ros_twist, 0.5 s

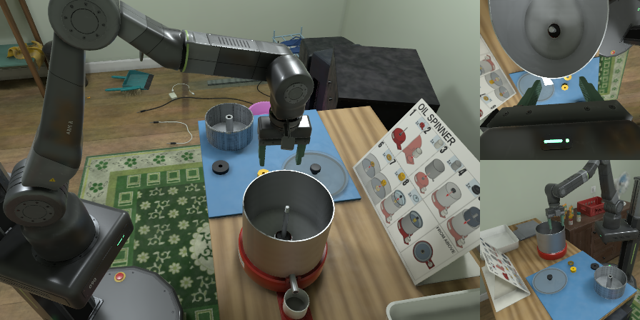R 549 256 1094, -3 7 -100, -94 -35 0, 76. Base. Camera 649 -356 1688, -22 68 -70, 95 31 -1

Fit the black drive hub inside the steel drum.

twist: {linear: {x: -0.214, y: 0.145, z: -0.126}, angular: {x: -0.33, y: -0.26, z: 0.99}}
gripper: {position: 0.076}
cmd_vel: {linear: {x: 0.000, y: 0.000}, angular: {z: 0.000}}
